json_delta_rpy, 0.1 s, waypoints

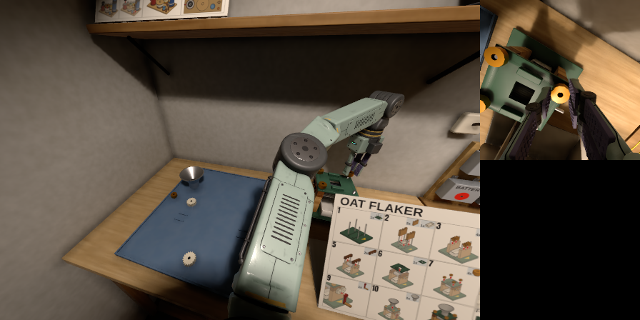R 737 -417 177, 0 0 -100, 24 -97 0, 26. Base. Camera 245 1 549, 83 1 -56, 1 -100 0

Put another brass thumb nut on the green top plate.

{"arm": {"position": {"x": 0.1, "y": 0.5, "z": -1.8}, "rotation": {"roll": -0.1, "pitch": 0.5, "yaw": -0.2}, "grip": 0.17}, "base": {"forward": 0.1, "left": 0.2, "turn_left": 0.0}}
